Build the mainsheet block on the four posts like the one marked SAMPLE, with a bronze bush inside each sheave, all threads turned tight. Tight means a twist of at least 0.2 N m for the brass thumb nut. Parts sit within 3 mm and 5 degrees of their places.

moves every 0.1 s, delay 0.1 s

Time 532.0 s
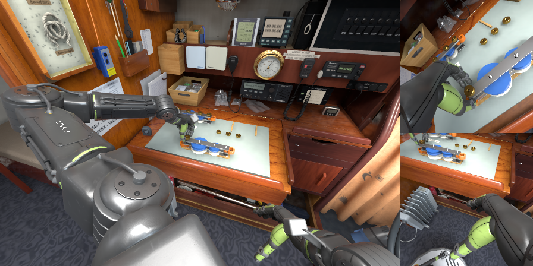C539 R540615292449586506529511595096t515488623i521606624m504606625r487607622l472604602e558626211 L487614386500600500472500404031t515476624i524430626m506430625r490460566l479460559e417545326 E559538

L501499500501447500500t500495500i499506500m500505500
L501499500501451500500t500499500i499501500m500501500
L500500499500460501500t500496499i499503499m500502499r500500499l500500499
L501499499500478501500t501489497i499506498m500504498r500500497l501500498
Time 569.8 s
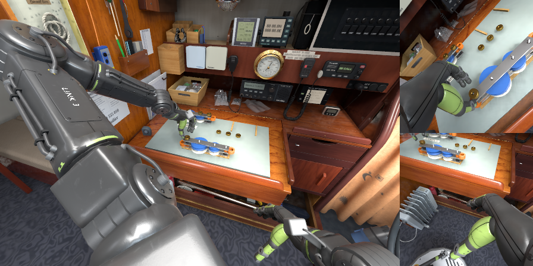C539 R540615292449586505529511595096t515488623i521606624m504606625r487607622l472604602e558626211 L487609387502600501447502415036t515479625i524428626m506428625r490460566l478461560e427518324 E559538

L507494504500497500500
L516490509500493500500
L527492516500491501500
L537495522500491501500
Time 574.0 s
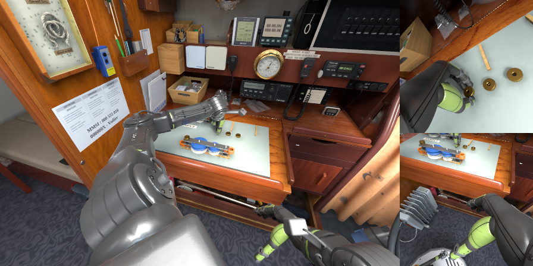C539 R540615292449586505529511595096t515488623i521606624m504606625r487607622l472604602e558626211 L526626411500600500487500401017t515470624i524438626m507437625r490460559l479460553e455577350 E559538

Lr500499498
Lr500499498l500499498
hold
Lt502487496r500499499l500499499
Li498508497r500498499
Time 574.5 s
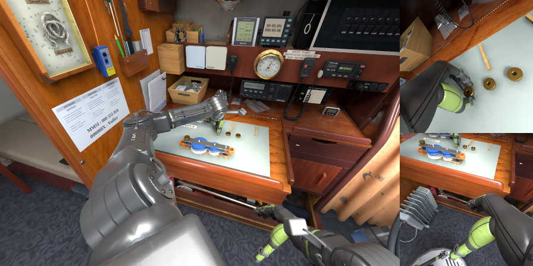C539 R540615292449586505529511595096t515488623i521606624m504606625r487607622l472604602e558626211 L526626411500600500487500401017t515470624i524438626m506437625r490459556l478459551e454577350 E559538

L500492499
L500483499
L500472492501506500500
L501464483501514500500
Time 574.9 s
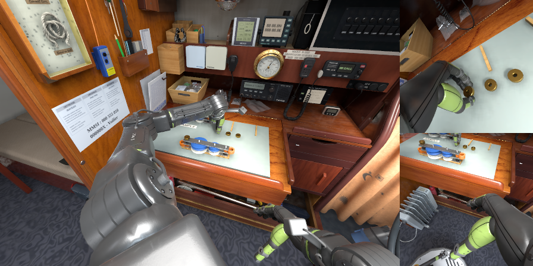C539 R540615291449586505529511595096t515488623i521606624m504606625r487607622l472604602e558626211 L526621411500600500486500401017t515470624i524438626m506437625r490457556l478459551e453574350 E559538

L502466471500520500500
L504473459500524500500
L505483452500526500500
L505490449499527500500
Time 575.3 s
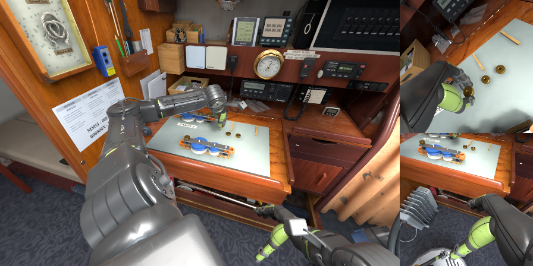C539 R540615291449586505529511595096t515488623i521606624m504606625r487607622l472604602e558626211 L527609397500600501456501410017t515470624i524438626m506437625r490457556l478459551e442558348 E559538

L505497450499526500500
L504501453499526500500
L503506463499524500500
L502508475499521499500
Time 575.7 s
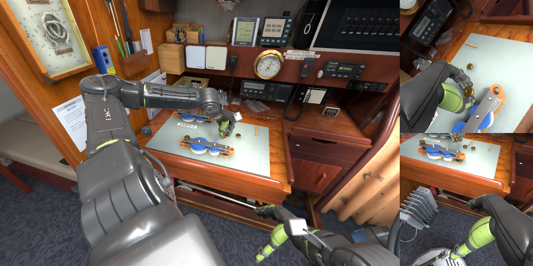C539 R540615292449586505529511595096t515488623i521606624m504606625r487607622l472604602e558626212 L529608377500600501425500434017t515470624i524438626m506437625r490457556l478459551e438542344 E559538

L502507487499514499500
hold
hold
L500499499500500500500
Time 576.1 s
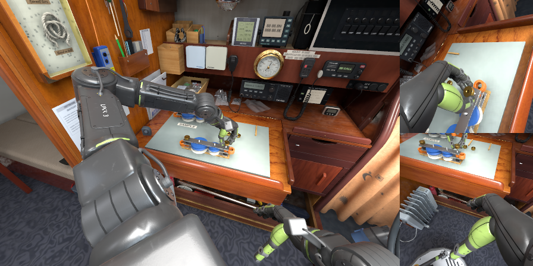C539 R540615292449586505529511595096t515488623i521606624m504606625r487607622l472604602e558626211 L529611373501600500415501447017t515470624i524438626m506437625r490457556l478459551e437540343 E559538

hold
Le497508500
Le495513500
Le498514501
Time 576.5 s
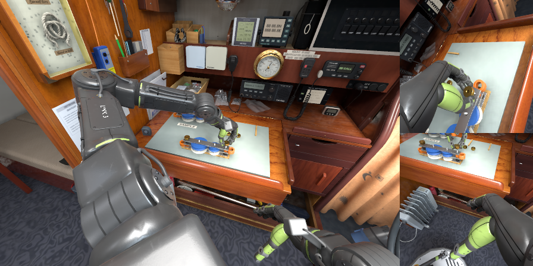C539 R540615292449586505529511595096t515488623i521606624m504606625r487607622l472604602e558626211 L529611373501600500415501447017t515470624i524438626m506437625r490457556l478459551e436543343 E559538

Le497511500
Le498511500
hold
Le497509500
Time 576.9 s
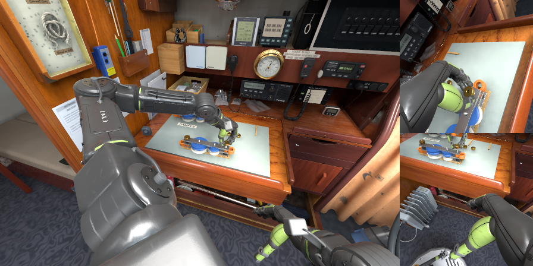C539 R540615292449586505529511595096t515488623i521606624m504606625r487607622l472604602e558626212 L529611373501600500415501447017t515470624i524438626m506437625r490457556l478459551e435547343 E559538

hold
Le499510501
hold
L501498499500500500500e499507501
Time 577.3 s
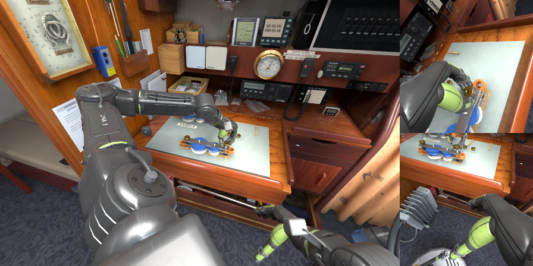C539 R540615292449586505529511595096t515488623i521606624m504606625r487607622l472604602e558626211 L530611373501600500415501447017t515470624i524438626m506437625r490457556l478459551e435551343 E559538

Le499507501
hold
Le498505500
hold
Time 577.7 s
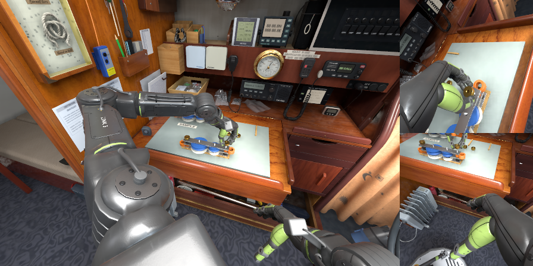C539 R540615292449586505529511595096t515488623i521606624m504606625r487607622l472604602e558626212 L529611373500600500415500447017t515470624i524438626m506437625r490457556l478459551e435553343 E559538

Re500499502 Le499506499
hold
Re500498500 Le499506500
hold
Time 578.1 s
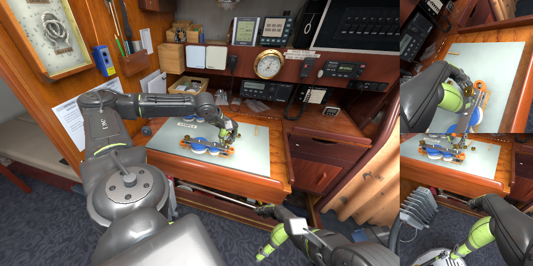C539 R540615292449586505529511595096t515488623i521606624m504606625r487607622l472604602e558626212 L529611373500600500415500447017t515470624i524438626m506437625r490457556l478459551e434556343 E559538

Re500498501 Le499506499
hold
Re500499501 L501498499e499507499
Le499508498
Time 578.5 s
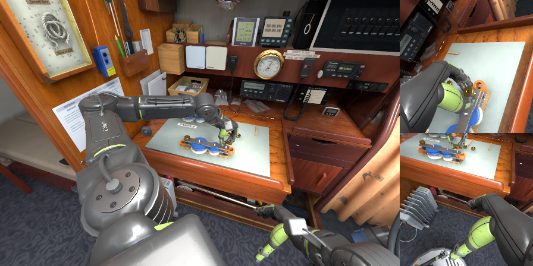C539 R540615292449586505529511595096t515488623i521606624m504606625r487607622l472604602e558626211 L529611373500600500415500447017t515470624i524438626m506437625r490457556l478459551e434558343 E559538

hold
hold
hold
hold
Le500503499
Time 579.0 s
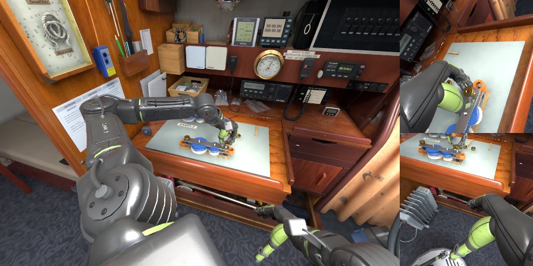C539 R540615292449586505529511595096t515488623i521606624m504606625r487607622l472604602e558626211 L529611373500600500415500447017t515470624i524438626m506437625r490457556l478459551e434560343 E559538

hold
L500499499
hold
hold
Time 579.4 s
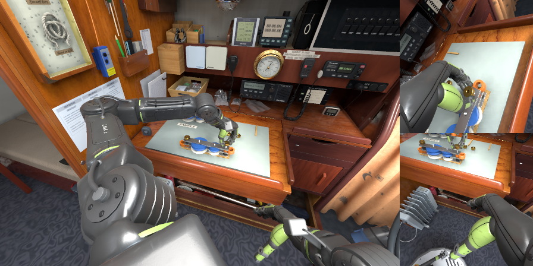C539 R540615292449586505529511595096t515488623i521606624m504606625r487607622l472604602e558626211 L529611373500600500415500447017t515470624i524438626m506437625r490457556l478459551e434560343 E559538

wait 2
L500499498
L500500498
L500501498
L500502499
L501503499
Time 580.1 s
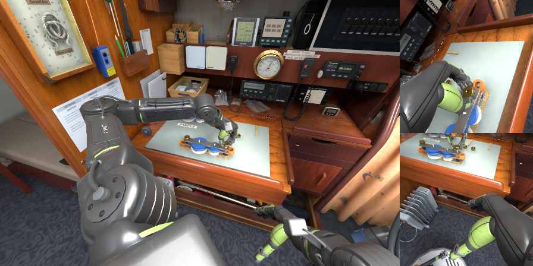C539 R540615292449586505529511595096t515488623i521606624m504606625r487607622l472604602e558626211 L529612372500600500415500447017t515470624i524438626m506437625r490457556l478459551e434560343 E559538

L501502499
L500502499e500504499
L500503499
L500503499
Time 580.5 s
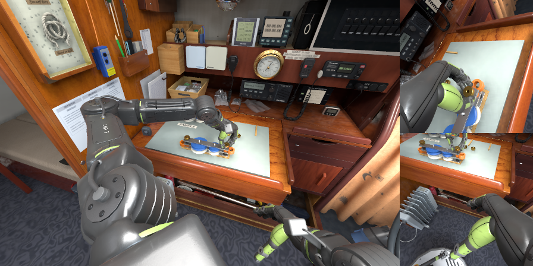C539 R540615292449586505529511595096t515488623i521606624m504606625r487607622l472604602e558626211 L529613373500600501415500447017t515469624i524438626m506437625r490457556l478459551e434561343 E559538

hold
L500498499
hold
L500499498
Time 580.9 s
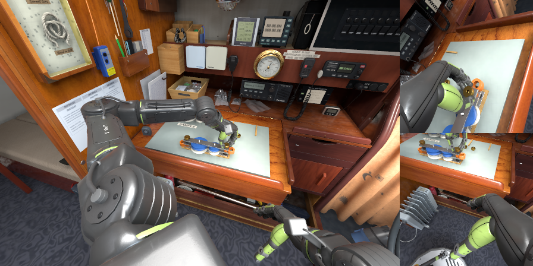C539 R540615292449586505529511595096t515488623i521606624m504606625r487607622l472604602e558626211 L529613373500600500415500447017t515470624i524438626m506437625r490457556l478459551e434561343 E559538

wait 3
Lt501489498
L500498499500493500500t500496499i499503499m500502499
L500498499500483500500t500501500i500499500m500499500
L500498499500474500500t501503500i500497500m500497500
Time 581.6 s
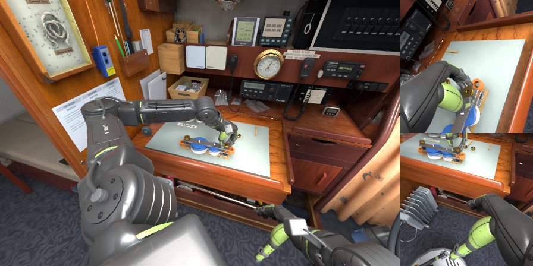C539 R540615292449586505529511595096t515488623i521606624m504606625r487607622l472604602e558626211 L529613373500600500419500441018t514470624i524438626m506436625r490457556l478459551e435560343 E559538

L500498499500468500500t501505500i500495500m500496500
L501498499500463500500t501506500i500493500m500494500r500502504l500501503
L501498500500459500500t500497500i500500499m501502500r500503510l501503508
L501499500500455500500t501494499i500504499m501502499l501502508
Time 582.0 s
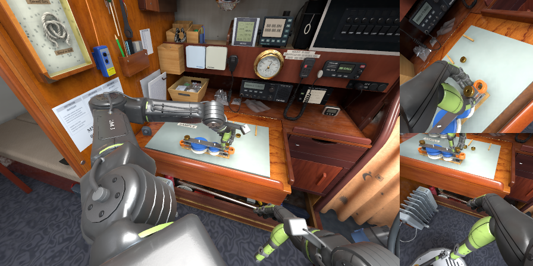C539 R540615292449586505529511595096t515488623i521606624m504606625r487607622l472604602e558626211 L529613373500600500457500410029t515475624i524431626m506431625r490458558l478459552e444556349 E559538

L501500499500452500500t500497500i500503500m500502500
L501500499500455500500t500497500i500504500m500504500r500500502e546481513
L501499499500462501500t500496499i499500500m500501500
L500498499500488501500t501489498i499504499m500505499r500499498l500500498
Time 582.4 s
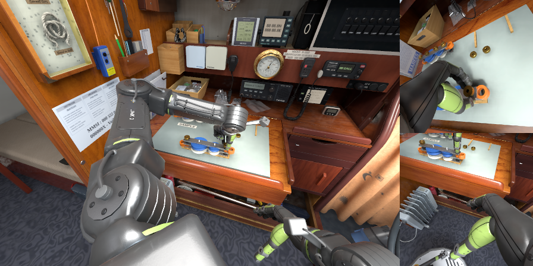C539 R540615292449586505529511595096t515488623i521606624m504606625r487607622l472604602e558626212 L529613373501600500521500402021t515471624i524436625m506435625r490460566l479461559e461548354 E559538

L500498499500520500500t502483495i499506498m500506497r500500497
L499498499500542499500i499507498m499508497l501500497
L499499499500552500500t502484495i499508498m499508497r500500497
L499498499500552500500t501485495r500500497l501499498
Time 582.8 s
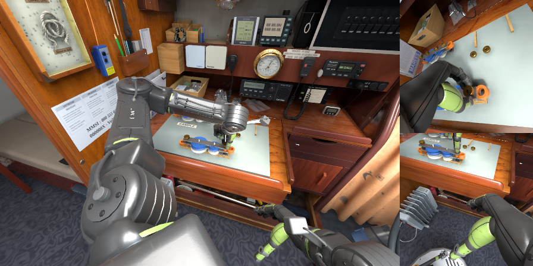C539 R540614292449586505529511595096t515488623i521606624m504606625r487607622l472604602e558626212 L529613373500600499489499401017t516468624i524436625m506436625r490460563l479461557e448553351 E559538

L500498499500550499500t500485495l500500498
L500498499501545499500t499485495r500500497l500500498
L500498499501542499500
L501498499500539499500r500499497l500499498
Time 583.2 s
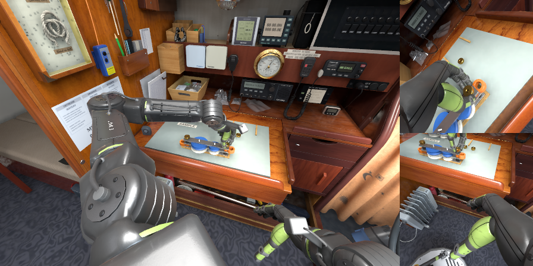C539 R540614292449586505529511595096t515488623i521606624m504606625r487607622l472604602e558626212 L529613373500600500427500431017t516468624i524436625m505436625r491460560l479461554e435560344 E559538

L501498499500537499500
L501498499500536499500
L501498499501536500500t499485495r499499499l500499498
L501498499501537500500
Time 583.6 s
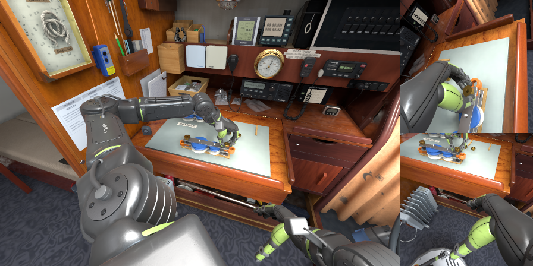C539 R540614291449586505529511595096t515488623i521606624m504606625r487607622l472604602e558626212 L529613373500600500402500479017t516468624i523437625m505436625r491459557l479460553e435559344 E559538

L501499499500539500500
L501499499500542500500i499507498r500499499
L501498499500545500500e533484515
L501498498500551500500
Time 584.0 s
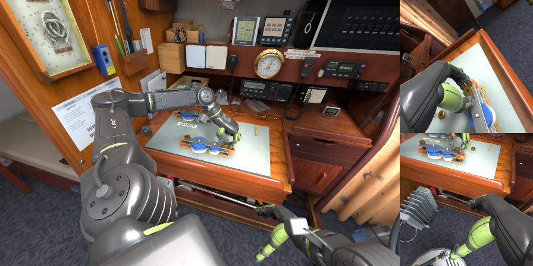C539 R540614291449586505529511595096t515488623i521606624m504606625r487607622l472604602e558625211 L529613373500600500407500536017t515468624i523437625m505437625r490458556l478459551e446555349 E559538

L502499498500556500500
L502499497500553500500e553488514
L501498497500545500500t499487496i499505498m501505498
L501497497500516500500t499494499i500502500m500501500
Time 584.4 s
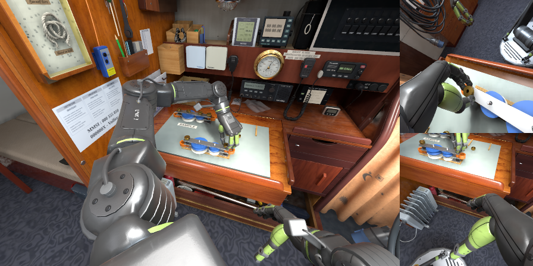C539 R540615291449586505529511595096t515488623i521606624m504606625r487607622l472604602e558626211 L530614373501600501457500590017t515469624i523437625m505437624r490458556l478459551e465550355 E559538

L501498497499482501500t499500500i500499500m500499500
L499498498500503500500t500502499i500497500m499496500
Lt500503499i500495500m499494500
L501500499t501505500i500495500m500494500r500500503l500500502
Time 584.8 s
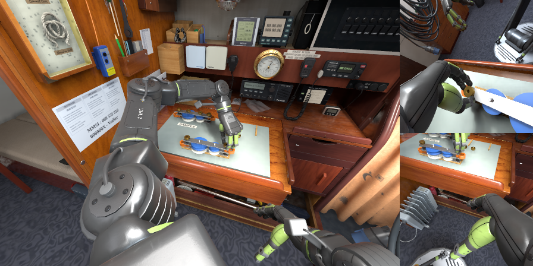C539 R540615291449586505529511595096t515488623i521606624m504606625r487607622l472604602e559626211 L530613373502600500466501594022t515472624i524435625m505435625r490458556l478459551e467551355 E559538

Lt500504500m501497500r500501504l500501503
Li500498500r500503504l501502506
Lt500501500r500501505l500501504
Lt500502500i500497500m500498500l500500502
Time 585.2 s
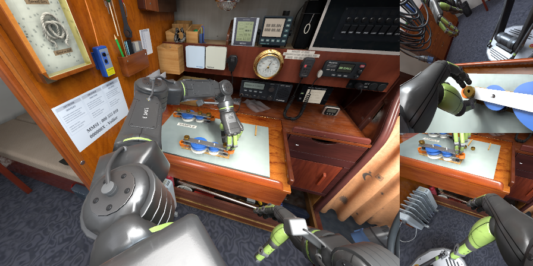C539 R540615292449586505529511595096t515488623i521606624m504606625r487607622l472604602e558626211 L529614373502600500467501594031t515476624i524431625m506431625r490460560l479460555e466551355 E559538

L500498498r500500504l500500502
Lr500500502
L500497499r500500502
Ll500500502
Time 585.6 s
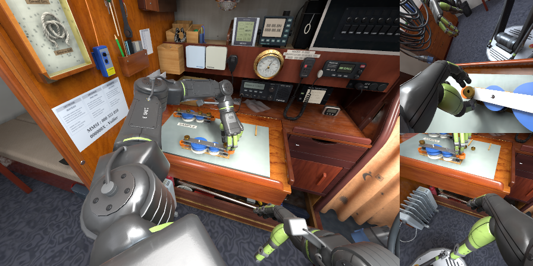C539 R540615292449586505529511595096t515488623i521606624m504606625r487607622l472604602e558626211 L530614373501600500467500594035t515478624i524428625m506429625r490460565l478460558e466551355 E559538

Lr500500501
hold
hold
L499499498501495500500t500499500
L499498497501479500500t500494500i500502500m500502500r500500499l501500499
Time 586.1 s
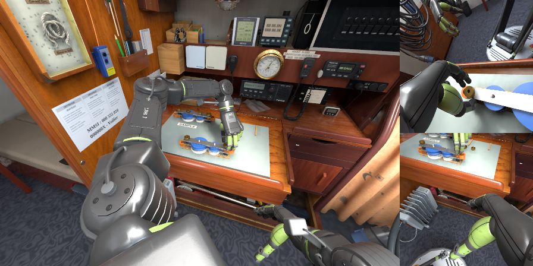C539 R540615292449586505529511595096t515488623i521606624m504606625r487607622l472604602e558626211 L530613373501600500466500594035t515478624i524428625m506429625r490460566l478460559e465551355 E559538

L499498497500463500500t500499500i500500501m500499500r500500501l501501500
L499498498500452500500t500494499i500503500m500503500r500500499l501500499
L499498498500448500500t499500500i500501500m500500501r500500501l500500501
L500498498500450500500t500501501m500501501
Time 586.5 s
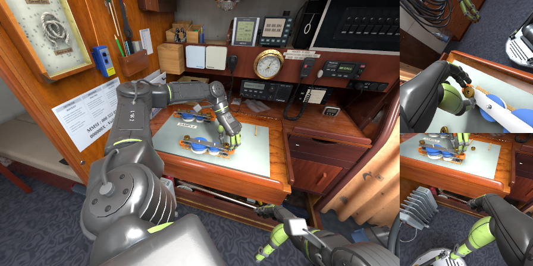C539 R540615292449586505529511595096t515488623i521606624m504606625r487607622l472604602e558626211 L529613373500600501421500561029t515474624i524430626m506430625r490460565l479461559e447555350 E559538

L500498499500454499500t500503501
L500498499500458499500
L500499498500461499500e481510488
L500499498499464500500
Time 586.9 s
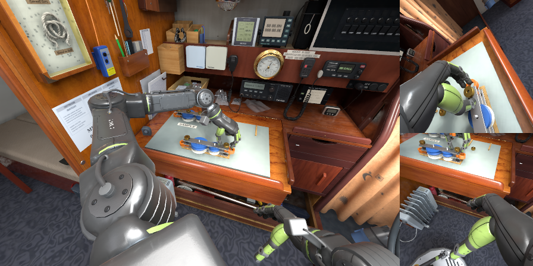C539 R540615292449586505529511595096t515488623i521606624m504606625r487607622l472604602e558626212 L529613373501600501400501500031t515476625i524430625m506430626r490460566l479461560e436559344 E559538

L500499499499465500500
L500499500500466500500
L500499500500465500500
L501499499500463500500
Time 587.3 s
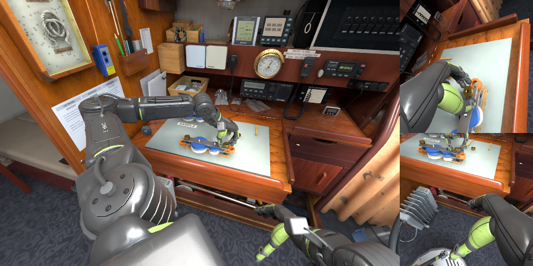C539 R540614292449586505529511595096t515488623i521606624m504606625r487607622l472604602e558626212 L529612373500600501413501451031t515476625i524430625m506430626r490460566l479461560e434559343 E559538

L501499499500461500500
L501499500500457500500
L501499500500453500500t500494500i500505500m500506500e533488517
Re499498498 L501500499500449500500e543482520
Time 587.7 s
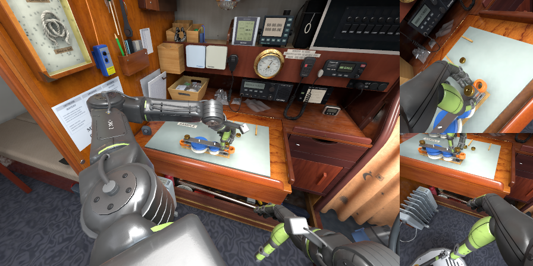C539 R540614292449586505529511595096t515488623i521606624m504606625r487607622l472604602e558625212 L529613373501600500456500410031t515476625i524430625m506430626r490460566l479461560e443556349 E559538

L501501499500448500500t500494500i500505500m500506500
L500499500501452501500t500499499i500501499m500502499
L500500498500466501500t500495498i499502499m500503498r500500499l500500499
L500499499500499501500t501489496i499505498m500505497r500500497l500500497
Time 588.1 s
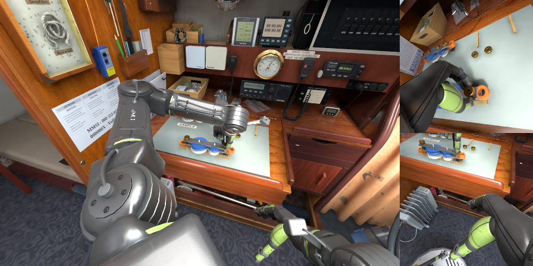C539 R540615292449586505529511595096t515488623i521606624m504606625r487607622l472604602e558626211 L529614373501600501529501404020t515470624i524435625m506435625r490460566l479461560e461551354 E559538

L499499499499529501500t501485496i499507499m500507497l501500497
L498498499500547500500t501488497i499506499r500500497
L499498499500553500500t500491498i500504499m500505499r500500497l501499498
L500499499500552500500t500489497i499505498m500505498l501500498
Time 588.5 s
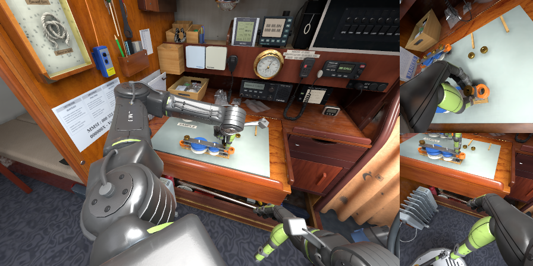C539 R540615292449586505529511595096t515488623i521606624m504606625r487607622l472604602e558626211 L529614373500600500481500402017t516468624i523435625m506436625r490460563l479461557e446555350 E559538

L500499499500548500500t500488496i499506498m500506498r500500497l500500498
L500499499500544499500t500487496i499507498m500507497r500500497l500500498e474512483
L501498499500540499500l500500498
L501498499500537499500r500499497l500499498
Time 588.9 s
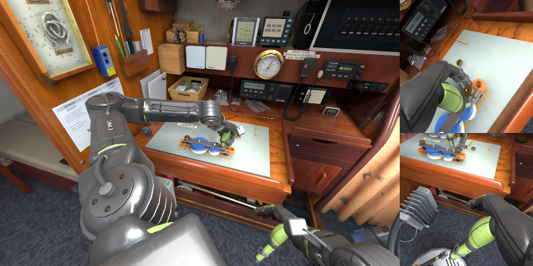C539 R540615292449586505529511595096t515488623i521606624m504606625r487607622l472604602e558626211 L529614373500600500423500436017t516468624i523436625m506436625r490460560l479460554e435559343 E559538

L501499498501536500500l500499498
L501498498501535500500t500490497i499504499m500505498
L501498498500536500500t500492498m500504499r499499499l500499498
L501499498500537500500r499499499
